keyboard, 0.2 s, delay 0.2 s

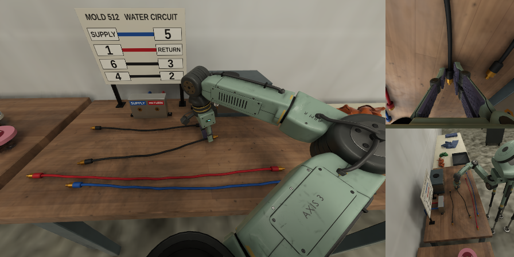R 66 395 420, 23 97 8, -31 0 95, 17. Base. Head -2 40. Camera 418, 0 64 76, 100 0 0

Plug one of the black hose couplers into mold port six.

> d7 r19 w2 q3 x17
